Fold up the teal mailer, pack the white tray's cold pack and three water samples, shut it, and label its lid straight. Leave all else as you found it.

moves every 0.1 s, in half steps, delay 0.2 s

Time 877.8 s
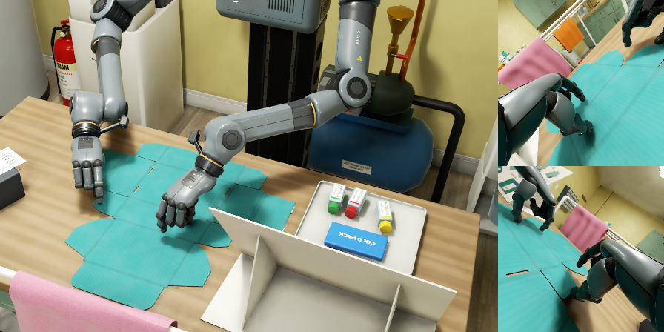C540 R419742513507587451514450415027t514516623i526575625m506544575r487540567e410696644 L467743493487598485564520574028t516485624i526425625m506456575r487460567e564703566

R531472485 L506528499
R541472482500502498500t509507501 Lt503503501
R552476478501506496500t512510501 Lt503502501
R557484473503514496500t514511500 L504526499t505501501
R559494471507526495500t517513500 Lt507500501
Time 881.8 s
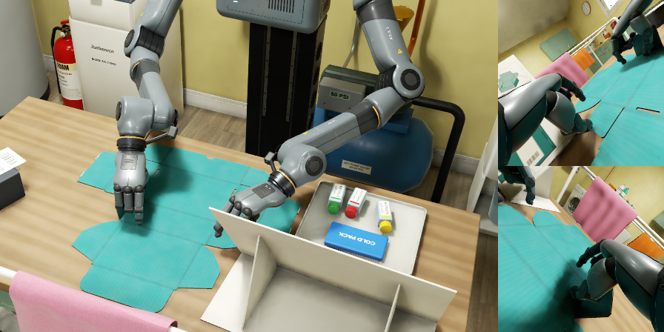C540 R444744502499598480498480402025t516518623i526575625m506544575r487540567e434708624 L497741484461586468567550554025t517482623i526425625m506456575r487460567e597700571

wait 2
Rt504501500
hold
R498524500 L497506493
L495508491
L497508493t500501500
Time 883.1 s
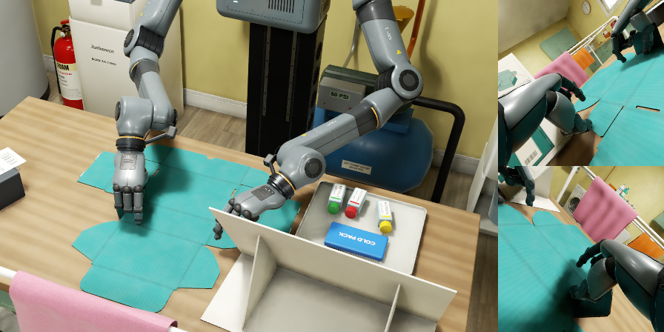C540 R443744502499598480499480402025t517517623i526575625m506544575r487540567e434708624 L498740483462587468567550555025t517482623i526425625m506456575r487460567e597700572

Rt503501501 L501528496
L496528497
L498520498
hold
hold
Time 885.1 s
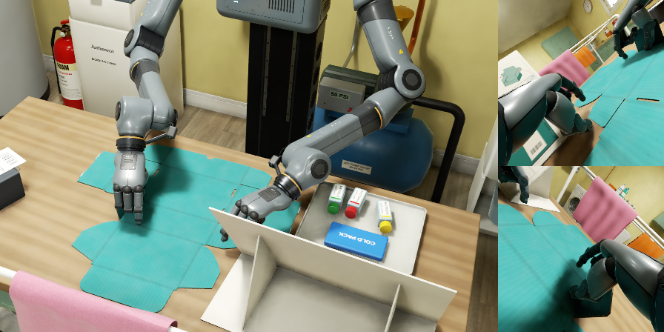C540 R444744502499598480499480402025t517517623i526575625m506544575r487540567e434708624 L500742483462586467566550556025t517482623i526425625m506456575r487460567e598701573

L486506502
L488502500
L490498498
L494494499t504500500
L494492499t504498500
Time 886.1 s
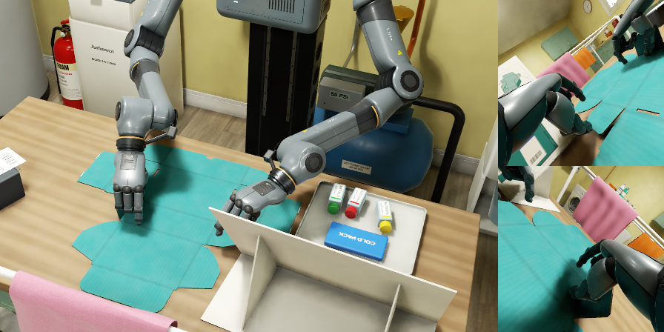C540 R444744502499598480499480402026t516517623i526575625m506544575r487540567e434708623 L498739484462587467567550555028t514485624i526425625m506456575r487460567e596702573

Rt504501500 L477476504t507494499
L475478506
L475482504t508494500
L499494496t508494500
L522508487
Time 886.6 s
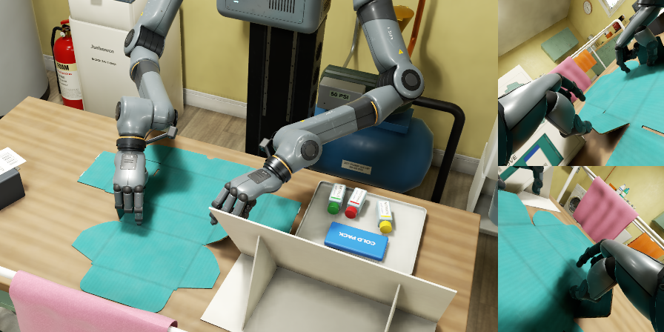C540 R444744502499598480499480402025t516517623i526575625m506544575r487540567e434708623 L494731485463587467567550555027t515484623i526425625m506456575r487460567e596701572

L531528483t505496500
Rt503501501 L529542484t498501500
R502524498 L520552491t495503501
Rt502501501 L507550495
R502524498 L494534499t497502500
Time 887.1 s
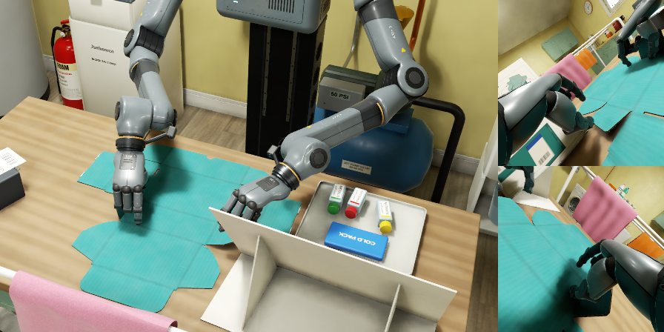C540 R443744502499598480498480402025t518518624i526575625m506544575r487540567e434708624 L500737483462586467566550555022t521479623i526425625m506456575r487460567e599700572

L486516500
L482506501
Rt503501500 L482502501
L482490501t500501500
L484480501
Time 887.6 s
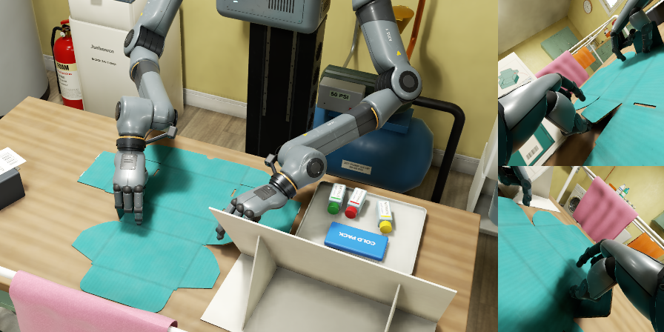C540 R444743502499598480499480402025t516517624i526575625m506544575r487540567e434708623 L498742484462586467566550555025t517482624i526425625m506456575r487460567e596703574

L477474504
R498524500 L469474505
L462476508502494500500t501499500
L456480511502488500500
L450488510505480497500
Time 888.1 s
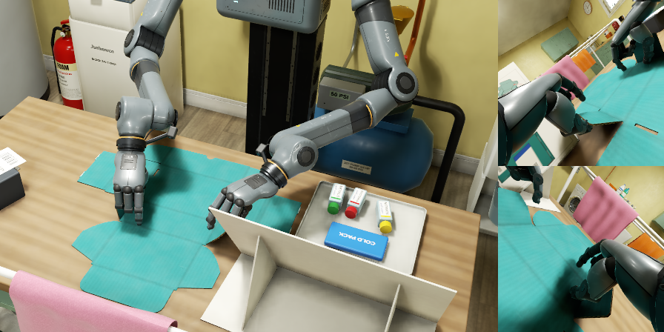C540 R444744502499598480499480402025t516517623i526575625m506544575r487540567e434708623 L492735486462586467566550556027t516484623i526425625m506456575r487460567e594703573

Rt504502501 L448494510507470493500e419538526
L448506508512468490500e412530520
L451518504514470488500t501498500e415518513
Rt504501500 L461532504514478488500t502498500
L473538502512486490500
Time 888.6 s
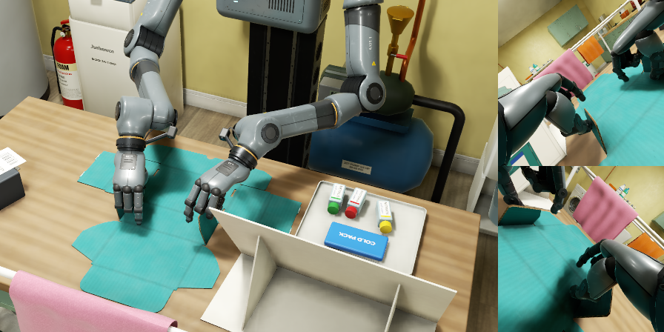C540 R444743502499598480499480402025t517518624i526575625m506544575r487540567e434708623 L480733489474591466554542573027t516483624i526425625m506456575r487460567e576712579

L486528500
Rt503501500 L494514497
R502524498 L501506496
hold
hold
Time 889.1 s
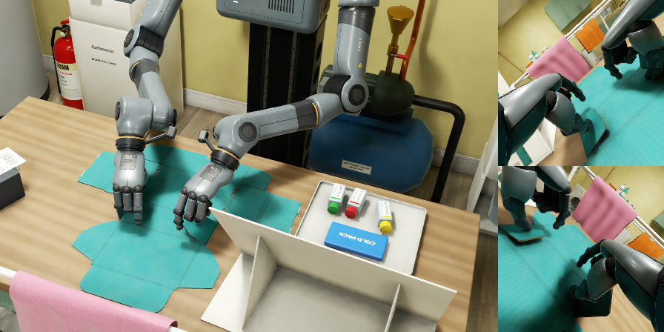C540 R443744502499598480499480402025t517518623i526575625m506544575r487540567e434708624 L475739491482594470550535580025t518482623i526425625m506456575r487460567e566713579

Rt503501501
Lt499501501
hold
L499506494
Lt499502500
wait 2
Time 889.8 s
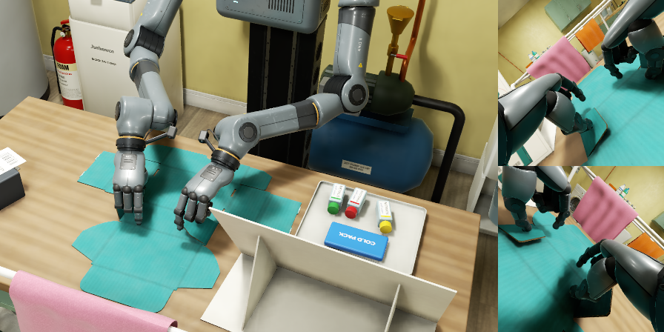C540 R444744502499598480499480402025t517518624i526575625m506544575r487540567e434708623 L476739491482594470550535580025t517482624i526425625m506456575r487460567e566713579

R500524500 L501466492502502498500t500501499
L508428489505504497500
L512416498507506497500
R500524498t502501500 L516430517507506497500
L515460545505506497500t500499500
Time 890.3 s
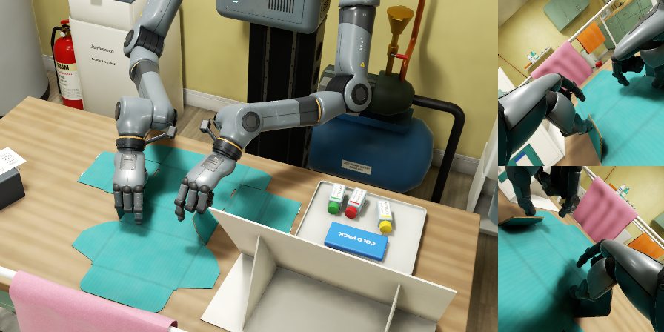C540 R444744502499598480499480402025t517518624i526575625m506544575r487540567e434708624 L477729490483595472552533579026t516483623i526425625m506456575r487460567e567711576

R502518498498500500500t502501500 L517492572505504497500
R512486498494498499500 L517508586507504497500
R526450502488496498500 L516512588507506497500e536520540
R524432530486494498500t500499500 L520518588505506495500
R518444566486492500500t498499500 L522526591505504497500
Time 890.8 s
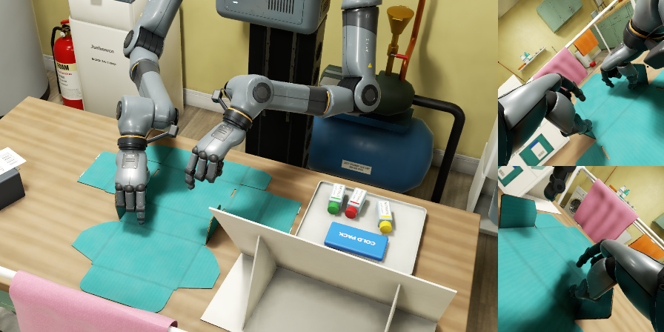C540 R446741501500598478500478402024t518518624i526575625m506544575r487540567e434708624 L482722507484596478556528578025t517482623i526425625m506456575r487460567e574714580

R510464587486492500500 L520536588505504497500
R503476594488492498500 L521542584505506497500
R499488597490492498500 L522548578505506497500
R493496596490494498500 L519550572505504497500
R481506594488494498500 L513544549505504497500
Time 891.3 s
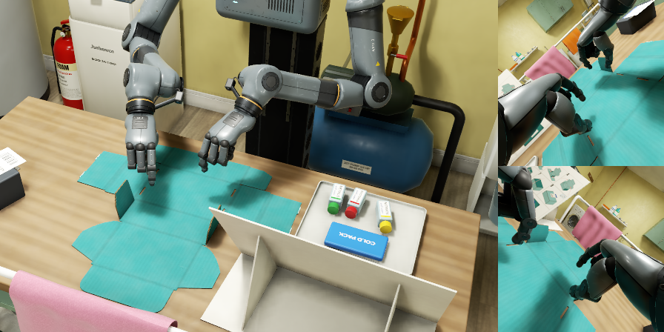C540 R449729520503594466506466406025t517518624i526575625m506544575r487540567e430713642 L488731530486597482561523576025t517482623i526425625m506456575r487460567e584719594

R467518592488492498500 L504536525
R462526589490492498500 L499534508
R462526589490492498500 L496534501
R463526589490492498500 L496534501
R467528582490494500500 L497532504
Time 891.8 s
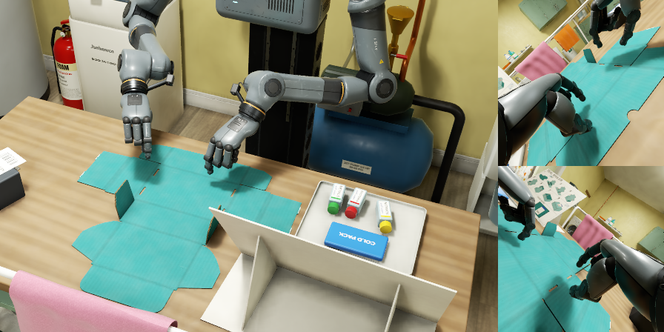C540 R443733545506590456512456411025t517518624i526575625m506544575r487540567e425710673 L490741539487598484563521575025t517482623i526425625m506456575r487460567e590720604

R477530555492496501500 L500522502
R488532524 L500522500t502501501
R495534503
R500532498 Lt503504502
R500520498
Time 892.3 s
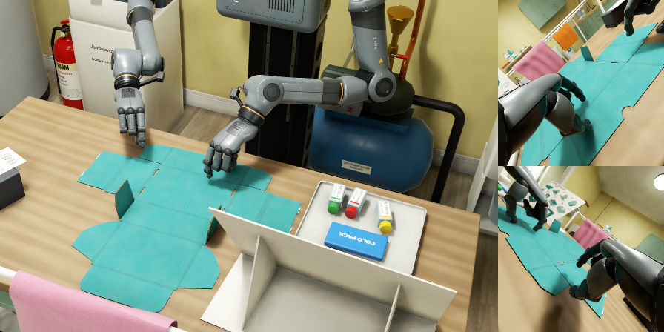C540 R437740560508586450515450415025t517518624i526575625m506544575r487540567e423700692 L489744540487598484563521575023t515480623i526425625m506456575r487460567e589720605

Lt504504502
Lt504505501
R499504496t500498500
Lt504506501
R505504495 Lt504506501
R511504492t500497501 Lt505506501
R514502490
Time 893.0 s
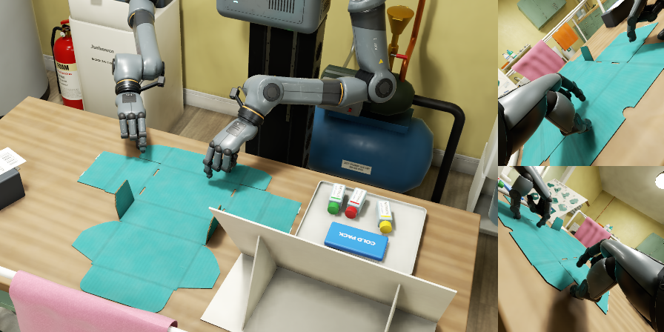C540 R437743560508587451515450415024t517519623i526575625m506544575r487540567e424701692 L489744540487598484563520575024t516481623i526425625m506456575r487460567e589720605

R513502492t501497501 Lt505507501
R515504492
R513504492t502498500
R511502494 Lt505507501
R507498495t506500500
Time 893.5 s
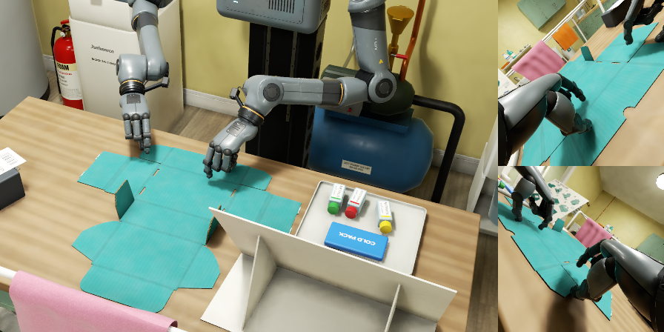C540 R440742559508587451516450415026t514517624i526575625m506544575r487540567e427704691 L489744539487598484563520575024t516481624i526425625m506456575r487460567e589720604

R507492495t507501500 L500524500t505507501
R507490495t508502500 L500524500500498502500
R507488497t508504500 Lt506507501
R507488497501500496500t509505500
R509482495t510506500
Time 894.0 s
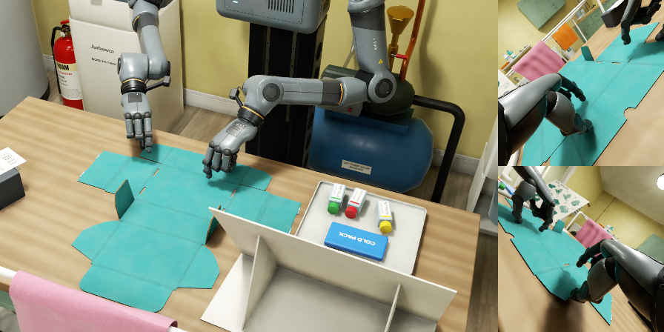C540 R441741559508587451516450415030t513513623i526575625m506544575r487540567e427704691 L489744539487598484563520575026t516483624i526425625m506456575r487460567e589720604

R513474494t510507500
R517472493t511508500
R522474489t511509500
R526478488
R524482490t512510500
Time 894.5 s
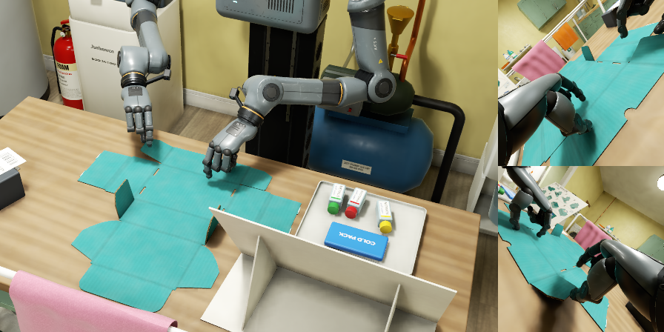C540 R442735558508587451516451415029t514513623i526575625m506544575r487540567e426703690 L489744539487598484563520575026t516483624i526425625m506456575r487460567e589720604

R500496498t512510499
R475510504t512509499 L500524502
R465528507 Lt506506500
R468542509
R481550505t501501500
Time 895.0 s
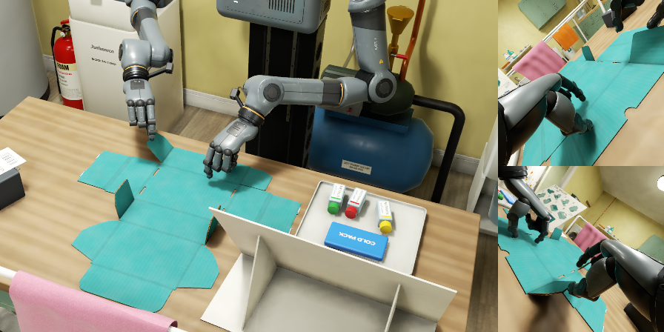C540 R443731558509587452516451414022t524521623i526575625m506544575r487540567e424702690 L490744539487598484563521575025t517482624i526425625m506456575r487460567e589720604

R496548499t500499501 Lt505507501
R509532493t499498501
R516514490t498499501
R520504491t499500500
R522500491t500501500
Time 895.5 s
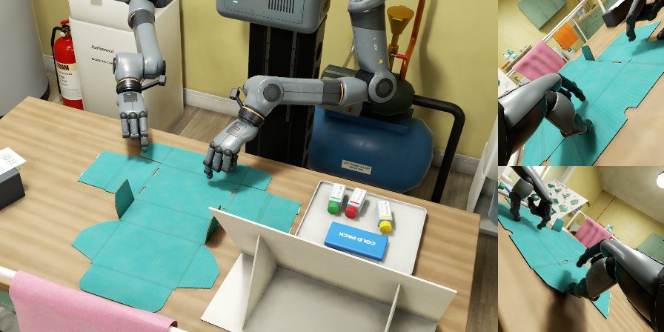C540 R439742560509587451516450415023t521520624i526575625m506544575r487540567e425702691 L489744539487598484563521575026t517483623i526425625m506456575r487460567e589720604

R522490489 Lt505506502
R524480488t505503500
R528472488498500498500t508506500
R537470486t511509500
R548472481499506496500t514511500
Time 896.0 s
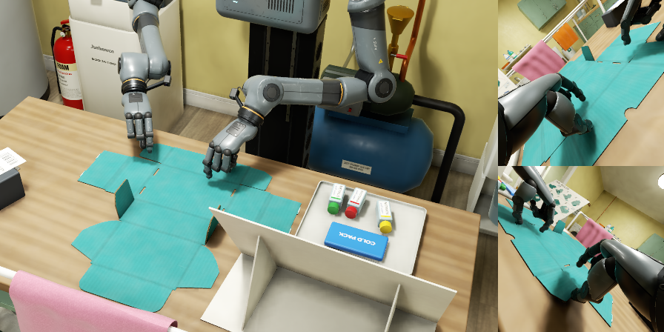C540 R442740558508587451516451414031t510512624i526575625m506544575r487540567e427705690 L489744539487598484563521575026t517483624i526425625m506456575r487460567e589720604

R556478479501512494500t517514500
R561488475505522495500t519516500
R561500471509530495500t520516500 L500526500t509502501
R564520468515534492500t521516500 L500526500
R561544463518532491500t522513500 Lt510502500
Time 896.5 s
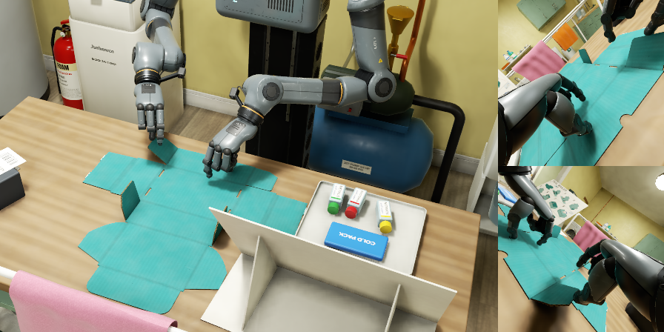C540 R450732556502588452511452413031t505512622i526575625m506544575r487540567e439713687 L489744539488598484563520575029t514486624i526425625m506456575r487460567e589720604

R544566463517524493500t520503501e573524459 Lt509503500
R522538477511514496500t508500500e518508475
R505522497507508497500t506497501e500502490 L493524503t504501500
R496508501t501494501 L493524503t503500500
Rt498492502 L494524501
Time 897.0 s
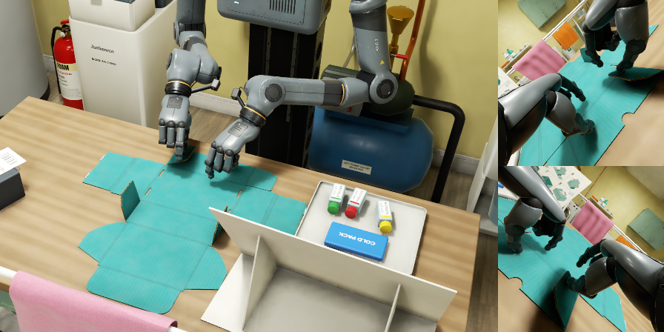C540 R463739549496594466489465407015t530528622i526575625m506544575r487540567e460723675 L490744539487598485563520575028t520485624i526425625m506456575r487460567e590720605

Rt495492501 L496524501t504499501
Rt494492501 Lt504498501
Rt494493501
Rt494495501 Lt505497501
R499502496t494496500 L498524500
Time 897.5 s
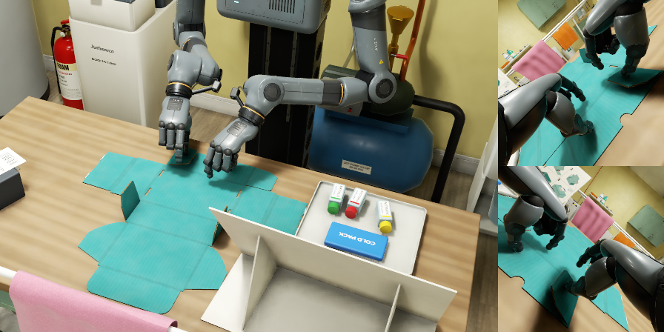C540 R462739550496594466487466407023t527520624i526575625m506544575r487540567e460723675 L490744539487598485563520575028t517485623i526425625m506456575r487460567e589720604

R496486497t493498500 Lt505496501
R488454500t492500499
R482432501
R480424501t498502500 Lt506496500
R495452495506494501500t502502500
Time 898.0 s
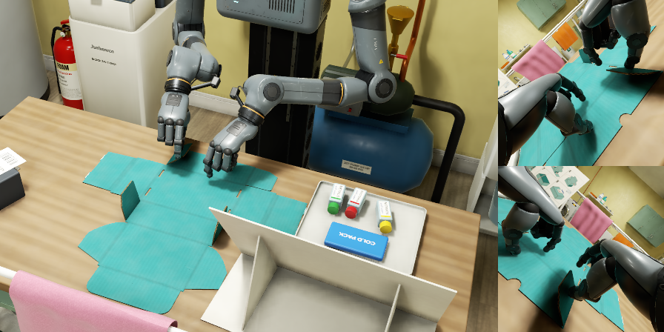C540 R461735550495594466487466407028t517515624i526575625m506544575r487540567e459723674 L490744540487598485563520575028t516484624i526425625m506456575r487460567e589720604

R525504486514486498500 Lt506495500
R533546481518482499500 Lt506495500
R519568485516484499500 L496524497
R503566492512488498500 L503506496495502505500e517496505
R499550496 L513474496490506511500t506495500
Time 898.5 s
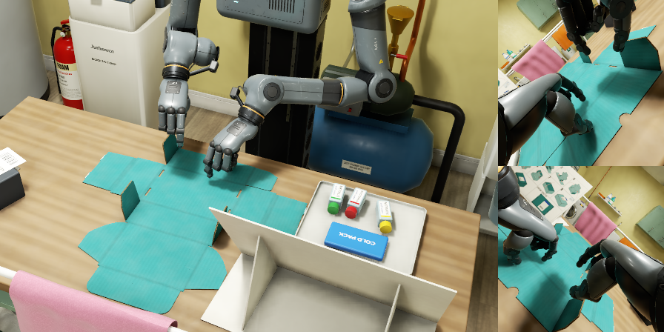C540 R464729549498596474495474404026t516517624i526575625m506544575r487540567e454723666 L490744540487598485563520575027t517484624i526425625m506456575r487460567e589720604

R500536498 L536456490485508516500
R506530501500500500500 L568464482483510518500t497501500
R506530501 L586484479483512518500t495503500
R504530499 L589494476483512516500
R502526498 L583502475486510514500t497502500
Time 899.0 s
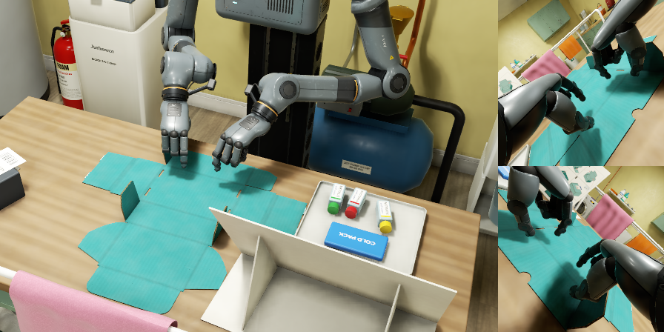C540 R465742548500598479500479402026t517517624i526575625m506544575r487540567e453723667 L497737537478595477565532569023t522479624i526425625m506456575r487460567e601717607

L579510474488510514500
R500522498 L562518479490508511500
Rt502499501 L532524487495504505500
L509528493498500502500
Rt503500501 L499530496
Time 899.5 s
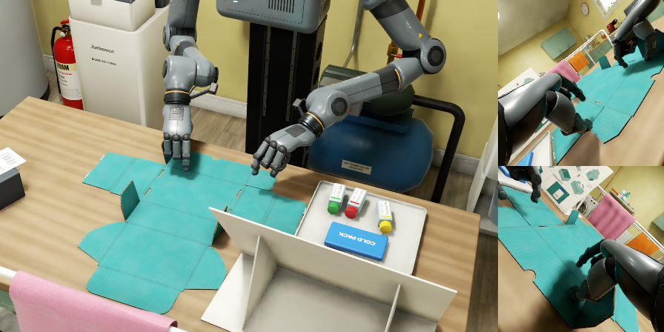C540 R466744548500598479500479402025t515518623i526575625m506544575r487540567e454723667 L518738531463587468566549557025t517482624i526425625m506456575r487460567e622703615

R498522500t503500501 L496524497500500500500
Rt503500501
Rt503499501 L498508498
Lt500502500
Rt504498501 Lt500503500
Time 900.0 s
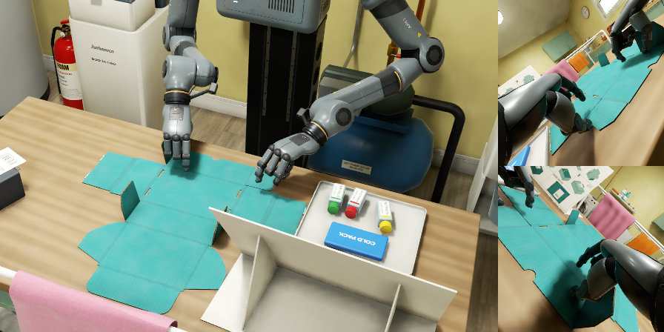C540 R466744548500598480500480402024t516518623i526575625m506544575r487540567e453723667 L519743531462586467566550556024t517481624i526425625m506456575r487460567e621705617

L505496495
L515476492t501504500
L520474491t501502500
L511500496t501500500
Rt504498500 L503520496t500499500
L498526498
